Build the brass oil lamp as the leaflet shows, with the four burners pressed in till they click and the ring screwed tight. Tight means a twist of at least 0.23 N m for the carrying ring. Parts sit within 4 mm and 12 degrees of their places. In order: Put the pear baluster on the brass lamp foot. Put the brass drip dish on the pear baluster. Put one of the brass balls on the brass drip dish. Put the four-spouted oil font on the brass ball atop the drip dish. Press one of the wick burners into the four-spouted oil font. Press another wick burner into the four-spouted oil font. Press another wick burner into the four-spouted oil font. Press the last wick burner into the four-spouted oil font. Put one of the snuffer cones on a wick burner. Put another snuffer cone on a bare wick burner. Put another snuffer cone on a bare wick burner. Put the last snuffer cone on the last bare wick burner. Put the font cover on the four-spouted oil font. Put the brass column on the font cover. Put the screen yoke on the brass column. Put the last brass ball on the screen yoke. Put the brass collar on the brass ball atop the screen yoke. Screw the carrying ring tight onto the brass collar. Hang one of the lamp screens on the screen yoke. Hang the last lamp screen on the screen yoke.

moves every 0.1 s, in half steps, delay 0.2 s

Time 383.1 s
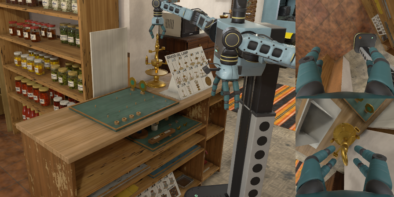C522 R517599788500600501400500494044t519470631i519530631m481530631r481470631e580563748 L567603510500600500486500599112t519566631i519434631m481434631r481566631e641568503

hold
hold
hold
Rt500505500i500495500m500495500r500504500
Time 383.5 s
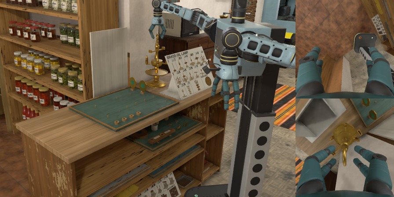C522 R517599788500600500401500485044t519470631i519530631m481530631r481470631e580563748 L567603510500600500486500599112t519566631i519434631m481434631r481566631e641568503

hold
R502498498500502500500t500505500m500495500r500504500
Rt500505500i500496500m500495500r500504500
R502498498500504500500t500505500i500496500m500494500r500504500
Rt500505500i500496500m500495500r500504500
